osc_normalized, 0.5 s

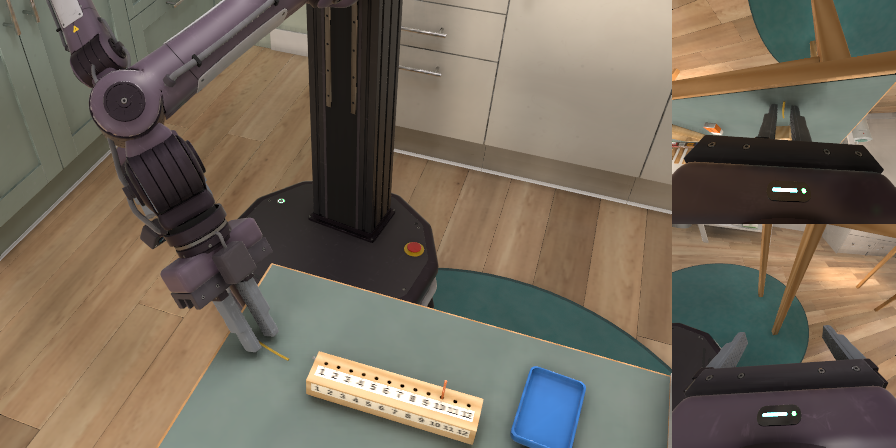R 400 -67 676, 33 77 -54, 93 -17 32, 110. L 658 275 816, 10 55 -83, -98 18 -1, 18. Camera 1057 594 1447, -65 -35 -68, -48 88 0

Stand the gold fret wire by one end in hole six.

[0.000, 0.000, 0.000, 0.000, 0.000, 0.000, -1.00, -0.005, 0.001, 0.001, 0.000, 0.000, 0.000, 0.88]
